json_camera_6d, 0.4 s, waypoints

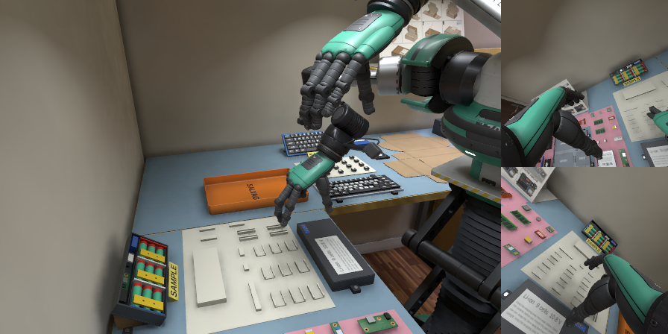R 126 105 714, 3 91 41, -94 17 -30, 96, tips 15 -13 123, 24 106 124, 6 106 125, -10 40 66, -22 39 59. L 130 -81 466, 3 91 41, 90 -20 39, 96, tips 15 12 123, 21 -106 124, 4 -106 125, -13 -107 122, -28 -104 102. Base. Camera 531, -3 -91 -41
{"right": {"position": [0.126, 0.105, 0.714], "rotation": [0.346, 0.376, -0.860, -0.938, 0.167, -0.305], "gripper": 0.096, "thumb": [0.015, -0.013, 0.123], "index": [0.024, 0.106, 0.124], "middle": [0.006, 0.106, 0.125], "ring": [-0.010, 0.040, 0.066], "little": [-0.022, 0.039, 0.059]}, "left": {"position": [0.130, -0.081, 0.466], "rotation": [-0.437, -0.360, 0.824, 0.899, -0.201, 0.389], "gripper": 0.096, "thumb": [0.015, 0.012, 0.123], "index": [0.021, -0.106, 0.124], "middle": [0.004, -0.106, 0.125], "ring": [-0.013, -0.107, 0.122], "little": [-0.028, -0.104, 0.102]}, "base": [0.000, 0.000, 0.000]}

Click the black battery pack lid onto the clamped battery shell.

{"done": true}
